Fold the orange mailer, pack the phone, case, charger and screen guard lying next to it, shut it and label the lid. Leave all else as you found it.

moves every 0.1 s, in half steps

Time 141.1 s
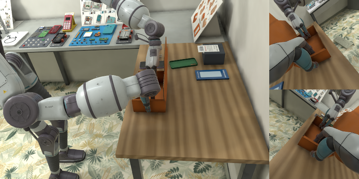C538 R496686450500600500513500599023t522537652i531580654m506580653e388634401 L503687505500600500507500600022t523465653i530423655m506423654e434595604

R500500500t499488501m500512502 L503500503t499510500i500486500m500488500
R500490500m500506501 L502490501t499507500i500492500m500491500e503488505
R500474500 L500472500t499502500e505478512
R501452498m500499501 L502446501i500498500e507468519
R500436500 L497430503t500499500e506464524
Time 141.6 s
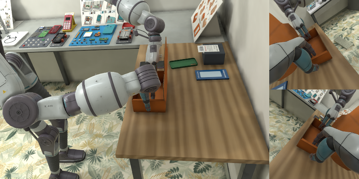C538 R496680450500600500513500599040t521528653i530587655m506588655e388633400 L503680506500600500507500600040t521473653i530412655m506412654e435591606

R494422495501502498500 L494414510500498500500e500458537
R488414487505506497500e486496480 L482408521498494499500e490454555
R474432475514514493500 L465422541496488499500e470458580
R459462465525522490500 L443448562494480500500e448468603
R447490454530528487500 L430468577492474501500e430476614
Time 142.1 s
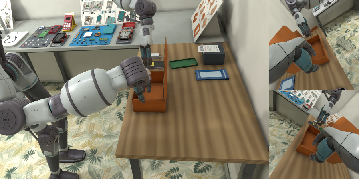C538 R490664445507599511524487596039t521528653i530587655m506588655e380634394 L495661515501600498496502600040t522472653i530412655m506412654e430580623

R444502452533530483500 L425474583492472501500
R444504452533530483500 L426474582490472499500
R444508452533530483500 L426474582491474498500
R446510453533530483500 L425478580493474499500
R444510454531530482500 L426478582492472501500e401462586
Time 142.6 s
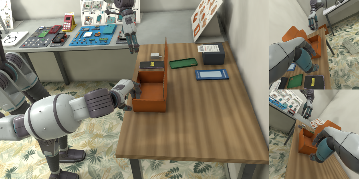C538 R477664434527590534543457579039t521528653i530587655m506588655e349645393 L476655535505600492473509596040t522472653i530412655m506412654e407574650

R444508454531530482500 L428476580492472501500
R444510454531530482500 L428476580492474501500
R444510454533530483500 L425476580493474499500
R444512454533530483500 L426478582493472499500
R456510465525524487500 L442482564493478499500
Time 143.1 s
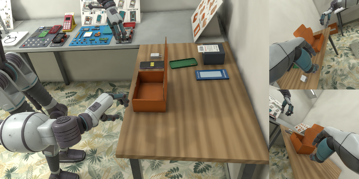C538 R464665423550573547552432551039t521528653i530587655m506588655e322653406 L458648556509599486450516585040t522472653i530412655m506412654e379562668

R477508480514514493500 L470492532
hold
R504508498
L504502498
hold
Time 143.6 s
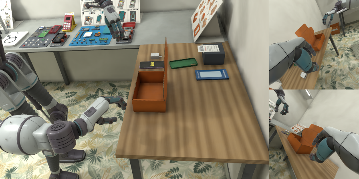C538 R463666422553570548553429547039t521528653i530587655m506588655e317654411 L457648558509599485449517584040t522472653i530412655m506412654e373560671

hold
R497498500
L496500502
R498498499 L495498503
R497498500
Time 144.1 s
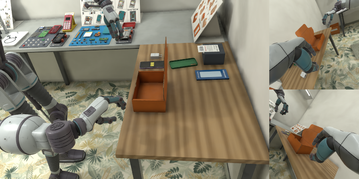C538 R462665422553571547553429547039t521528653i530587655m506588655e317654411 L455647558509599485449517584040t522472653i530412655m506412654e372559671

hold
hold
L500500500
hold
Li500498501
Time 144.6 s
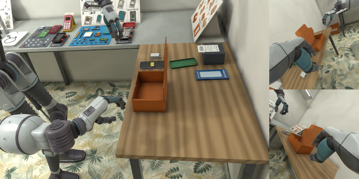C538 R462665422553571547553429547039t521528653i530587655m506588655e316654411 L455647558509599485449517584040t522472653i530412655m506412654e372559672

Lt499508502i498489502m500511494
Lt500523503i496475502m501526476
Lt500534500i494470499m502532453
Lt501529498i494474497m502521453
Lt500520496i495483496m501506467
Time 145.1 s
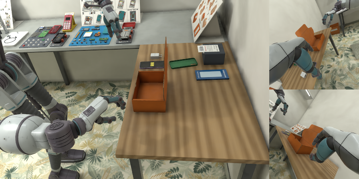C538 R462665422553571547553429547039t521528653i530587655m506588655e316654411 L455647558509599485449517584076t522508654i523376655m508446603e372559672

Li498491497m501500485
Lm501500494
Lm500500497
B503501499
B514505494
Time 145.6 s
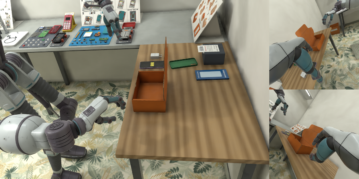C538 R462665422553570547553429547039t521528653i530587655m506588655e316654411 L455647558509599485449517584083t521514652i522375654m508445593e372559672

B530509488
B544513482
B550515480
B548515480
B538512485
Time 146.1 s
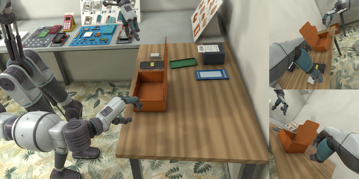C538 R481666419555571544556429544039t521528653i530587655m506588655e331654417 L483648556507599485454517587083t521514652i522375654m508445593e402559674

B521506491
hold
hold
hold
hold
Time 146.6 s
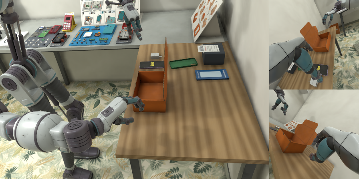C538 R481665418556570544556429543039t521528653i530587655m506588655e335654418 L483647554508599485455517588083t521514652i522375654m508445593e410559674

hold
hold
hold
hold
hold
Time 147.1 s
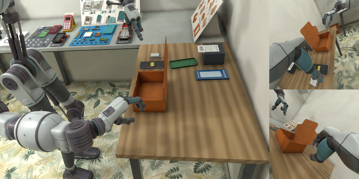C538 R481665418556570543556429543039t521528653i530587655m506588655e335654418 L484647554508599485455517588083t521514652i522375654m508445593e410559674

hold
hold
hold
hold
hold
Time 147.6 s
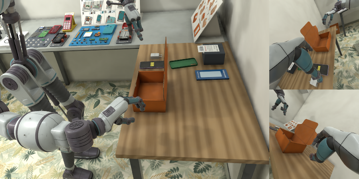C538 R482665418556571543556429543039t521528653i530587655m506588655e335654418 L485647555508599485455517588083t521514652i522375654m508445593e410559674

hold
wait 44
L501500496
L502498491501504498500
L506498484504506498500
L508496478505510497500e518522489
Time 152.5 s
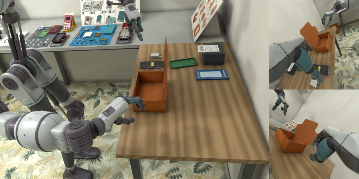C538 R482665418556571543556429543039t521528653i530587655m506588655e335654418 L485647553508599486457517589083t521514652i522375654m508445593e411560673

L511496469505512497500e523530486
L512496465505512497500e526536483
L513492458507514495500e530540478
L514490456507516495500e531548474
L515488452508516494500e531554471
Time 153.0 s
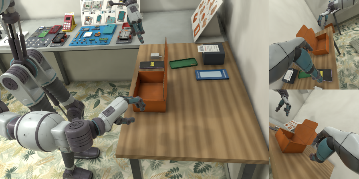C538 R482665418556570543556429543039t521528653i530587655m506588655e335654418 L488645544510599490468513594083t521514652i522375654m508445593e418569668

L515490452508516494500e530564465
L516482451507516492500e526568461
L515482455505516494500e520576459
L515482458504516495500e517582456
L515482465504514495500e509586453
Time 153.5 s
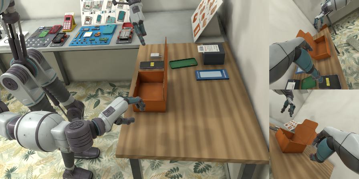C538 R482665418556571543556429543039t521528653i530587655m506588655e335654418 L492641532514599493483509598083t521514652i522375654m508445593e424587658

L514480472502510494500e501588450
L513482482504508495500e491590450
L511490494503506500500e485592447
L510492504502506501500e478590446
L508496515e471588448
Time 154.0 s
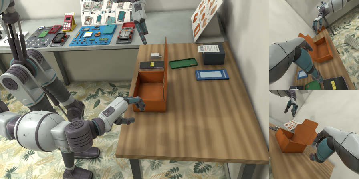C538 R482665418556570543556429543039t521528653i530587655m506588655e335654418 L495637529515599493491508599083t521514652i522375654m508445593e422610645

L505502525502500501500e464584447
L500508534502500504500e460580449
L496512539502498507500e457572449
L492518543501498508500e456564454
L489520546501496508500e456556456
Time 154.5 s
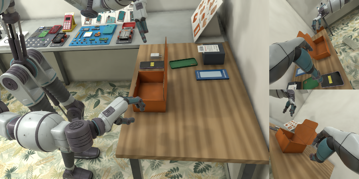C538 R482665418556570543556429543039t521528653i530587655m506588655e335654418 L495639537511599493490508599083t521514652i522375654m508445593e410629633

L485524548502496510500e456550459
L483524544503496508500e461542463
L483522541502498507500e464534469
L484522534502498507500e468528475
L486518528502498507500e477520480
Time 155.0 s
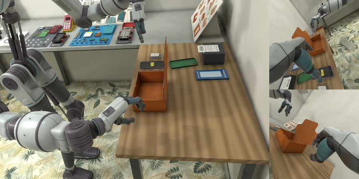C538 R482665418556570543556429543039t521528653i530587655m506588655e335654418 L490646549504600493487508599083t521514652i522375654m508445593e398641623

L490512521e485514487
L492508512500500503500e491508492
Le497502497
L500500500502500501500
hold
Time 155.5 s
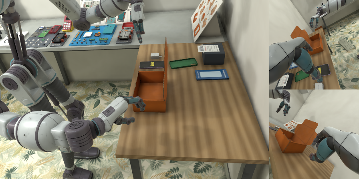C538 R482665418556570543556429543039t521528653i530587655m506588655e335654418 L489647551502600493486507599083t521514652i522375654m508445593e397642622

L500500500
hold
hold
hold
L503502497
hold
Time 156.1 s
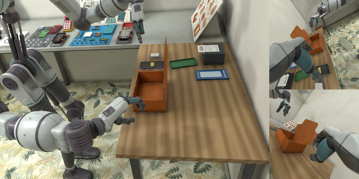C538 R482665418556571543556429543039t521528653i530587655m506588655e335654418 L489647551502600493486507599083t521514652i522375654m508445593e397642622

hold
hold
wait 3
L505536497503508500500t500497501i499503500
L511572494504516501500t500494501i499505500
L512594492506520502500t500491502e506506487
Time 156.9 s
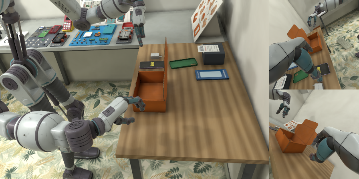C538 R481665418556571543556429543039t521528653i530587655m506588655e335654418 L490654551501600495492505600077t521511653i521382656m508445593e398642622

L515590492507520501500t500493501i500499499e509508484
L514590491507520501500t500495500i500496498e512506484
L511584491506520500500t500496500i500495498e512504486
L505554494
Lt500487502i500507501m500501497
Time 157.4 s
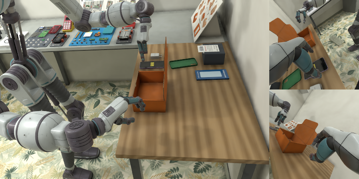C538 R482665418556571543556429543039t521528653i530587655m506588655e335654418 L493675549500600499508501600066t521502654i522386657m508445593e400643618

L500500500501500498500t500499500i500493498m500501500
Lt500502499i500493497m500500501
hold
hold
Lt500495500i500501500
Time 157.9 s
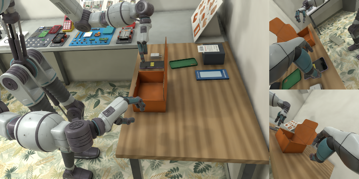C538 R482665418556571543556429543039t521528653i530587655m506588655e335654418 L493675549500600500508500600067t521501653i522382655m508446593e400643618

L500518500t500496500i500502500
L500552500t500494500i500505500
L500570500t500493500i500507500
L500560500t500490500i500509500
L500544500t500489500i500511500
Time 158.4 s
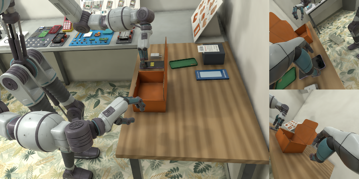C538 R482665418556571543556429543039t521528653i530587655m506588655e335654418 L493686549500600500508500600053t521492653i522390655m508445593e398645617

L500540500t500489500i500511500
L500530500t500490500i500511500
L500514500t500503500i500510500
Lt500501500i500501500
Lt500497500i500503500m500500498
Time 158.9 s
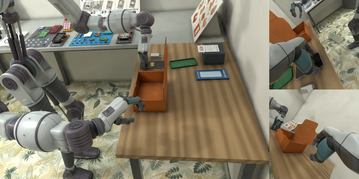C538 R481665418556571543556429543039t521528653i530587655m506588655e335654418 L493691549501600501508499600044t521488653i521401655m508445593e397645616

Lm500501496
hold
Lm501500496
Lm501500496
hold
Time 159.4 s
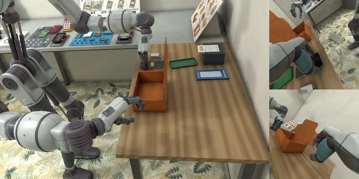C538 R481665418556571543556429543039t521528653i530587655m506588655e335654418 L493691549501600500508500600043t521487653i521401655m509446587e397645616

Lm500500497
hold
hold
L473508500499502502500m500499498e476506503
L445506502499504502500e454506513
L425504504500506500500e439502521
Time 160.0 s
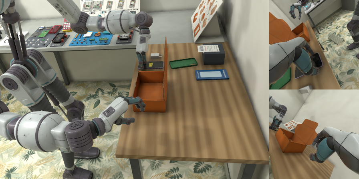C538 R482665418556571543556429543039t521528653i530587655m506588655e335654418 L488691549500600499509501600044t520487653i521400655m509445583e393646617

L425502507e441498525
L439500506502504501500e452498522
L454500505500504503500t502495500
L462500501
L466500502500502500500
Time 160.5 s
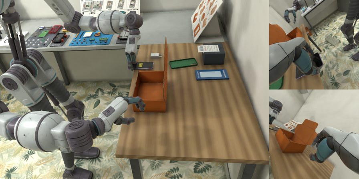C538 R482665418556570543556429543039t521528653i530587655m506588655e335654418 L474691550500600500512500599043t522486653i521400655m509445583e382645622

L476500503500502500500t500495500
hold
Lt500494500i501505500
hold
hold
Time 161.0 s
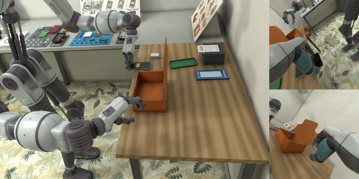C538 R482665418556570543556429543039t521528653i530587655m506588655e335654418 L471691551500600500513500599042t521485653i521400655m509445583e380645624

L498502499
Lt500496500
Lt500499500i500501500
L500500500t500501500i500499500
Li500498500
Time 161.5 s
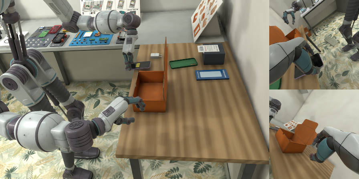C538 R482665418556570543556429543039t521528653i530587655m506588655e335654418 L471691550500600500513500599042t521485653i521401655m509445583e380645624

Lt500502500i500498500
Lt500502500i500498500
Lt500504500i500496500
Lt500507500i500494500m500500503
Lm500501506
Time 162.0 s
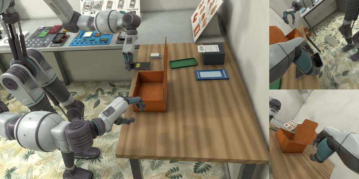C538 R482665418556571543556429543039t521528653i530587655m506588655e335654418 L471691550500600500513500599049t521489653i521396655m509445583e380645624

Lt500503500m500500507
Lm500500506
L500500500t500499500m500500504
L500498500
hold
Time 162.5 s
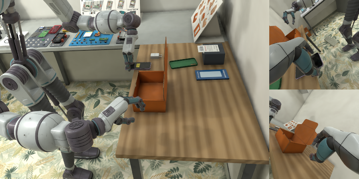C538 R482665418556570543556429543039t521528653i530587655m506588655e335654418 L471690550500600500513500599052t521492653i521393655m509446592e380645624

L503498500m500500501
L510502498
L518504497
L515510497
L508512499
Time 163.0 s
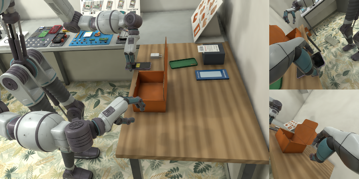C538 R482665418556571543556429543039t521528653i530587655m506588655e335654418 L474691550500600500513500599052t521492653i521393655m509446593e382645623

L500510500
hold
hold
hold
hold
Lt500497500i500501500
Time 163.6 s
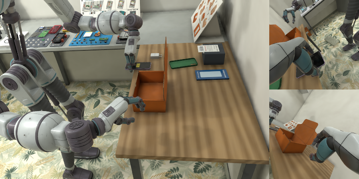C538 R482665418556571543556429543039t521528653i530587655m506588655e335654418 L474692550500600500513500599052t521492653i521393655m509446593e382645623

Lt500493500i500505500
Lt500490500i500508500
Lt500489500i500510500
Lt500501500i500499500
Lt500493500i501507500m500500498
Lt501485499i502515499m500501496
Lt501479498i502521498
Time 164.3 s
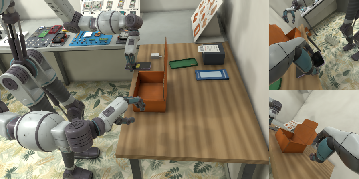C538 R482665418556571543556429543039t521528653i530587655m506588655e335654418 L474692550500600500513500599043t521486654i521398655m509446591e382645623

Lm500500496
Lt501477497i502522497m500500496
Li503522497m500500496
Lm500500496
Lm500500496
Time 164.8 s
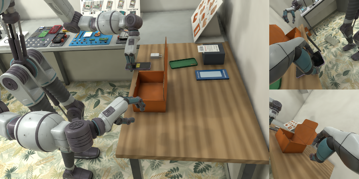C538 R482665418556571543556429543039t521528653i530587655m506588655e335654418 L474692550500600500513500599042t521485653i521399655m509446585e382645623

hold
Lm500500497
L500500500
Lm500499498
hold
Lm500498498
L500498500
L500482500
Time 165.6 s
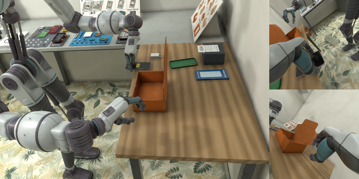C538 R482665418556571543556429543039t521528653i530587655m506588655e335654418 L474692550500600500513500599043t521485653i522399655m509444579e382645623

L500458500
L500426500e513492509
L501402496500498500500e520492507
L506398478500486500500
L513412458499474502500
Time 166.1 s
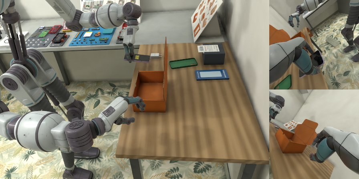C538 R482665418556570543556429543039t521528653i530587655m506588655e335654418 L474674549501600500509500600043t521485653i522399655m509444578e385644624

L518442439499462502500
L522466429500454500500e503532439
L523482422500450500500e493538425
L523486422500448500500e492538421
L524488423498448499500e491536418
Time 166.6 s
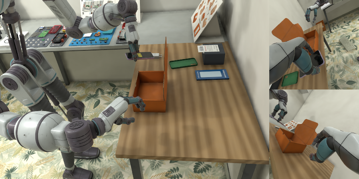C538 R482665418556570543556429543039t521528653i530587655m506588655e335654418 L480665531499600500471500596043t521485653i522399655m509444578e387651609

L524490423500450497500e489534411
L524490420500450497500
L524488420500448497500
L523492419501448498500e499524406
L524490415501450498500e519512432
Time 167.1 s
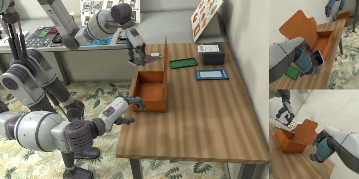C538 R482665418556571543556429543039t521528653i530587655m506588655e335654418 L486663512499600500432499573043t521485653i522399655m509444578e386658586

L524492405501450498500e542500457
L525494398501452496500e560490470
L522500392500456497500e572486472
L519502389500460497500e581482467
L519504387501462498500e589476458
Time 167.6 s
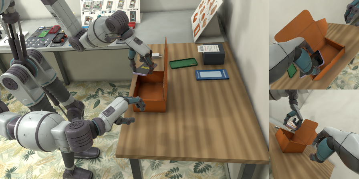C538 R482665418556571543556429543039t521528653i530587655m506588655e335654418 L491662486499600500408499540043t521485653i522399655m509444578e401656576

L521510394501464498500t502478497e594470459
L531534421500476497500e586466487
L540564457498488499500e553478503
L530578487e511494509
L511578499e484506510
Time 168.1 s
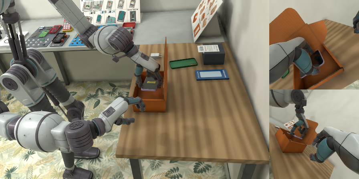C538 R482665418556571543556429543039t521528653i530587655m506588655e335654418 L499673469500600500403500522043t522485653i522399655m509444578e418650571

L499572502e475510510
L497568503e477510509
L499558502e482508506
L500546503e486504504
L499528502e493504502
